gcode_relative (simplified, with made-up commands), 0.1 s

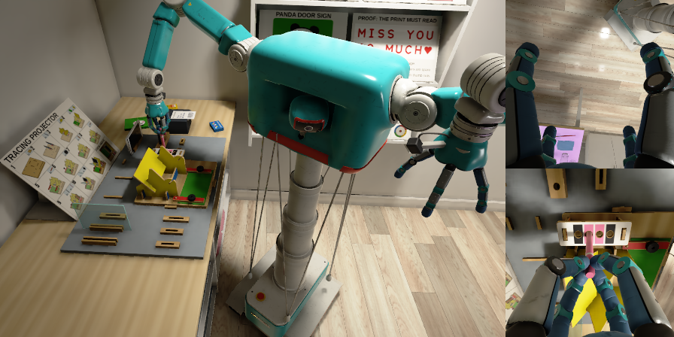R 229 -539 194, 0 1 -100, 18 98 1, 5, tips 0 -9 123, 10 0 123, 0 9 124, -9 0 123. L 265 390 464, 0 0 -100, 0 -100 0, 126, tips 0 73 123, 73 0 123, 0 -73 123, -73 0 123. Base. Camera 829 377 862, -61 -47 -63, -62 78 2

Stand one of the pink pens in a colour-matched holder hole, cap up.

T1 G91 G1 X-0.2 Y-0.4 Z-2.2 A0.0 B0.0 C0.0 S0.0
